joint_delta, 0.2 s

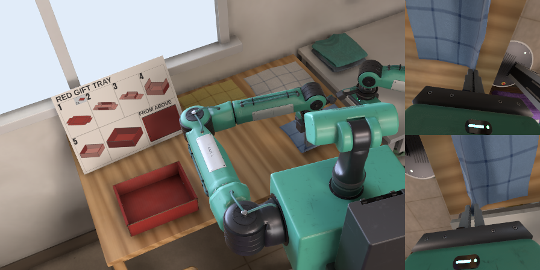R joints 91 63 -86 121 93 -94 -42, 486 -299 832, -1 0 -100, 99 17 -1, 9. L joints 89 7 -85 104 91 -95 17, 448 -89 831, 0 0 -100, -98 -18 0, 2. Torso joints 453. Base. Camera -546 412 2040, 68 -10 -72, -24 -97 -9

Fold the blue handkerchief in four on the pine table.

R507483507474506490492496 L507502508480507493478498 B500500500
